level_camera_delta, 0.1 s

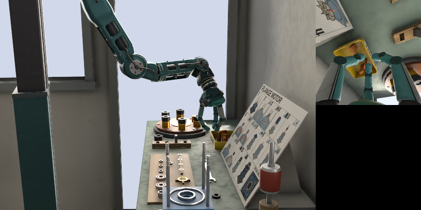R 209 425 1432, 5 100 1, -59 2 81, 22, tips 0 -19 152, 17 10 151, -16 10 152. Camera 505, 0 23 97, 100 2 0

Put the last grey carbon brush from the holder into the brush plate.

R452500496500519502499t500501500i498499500m502499500
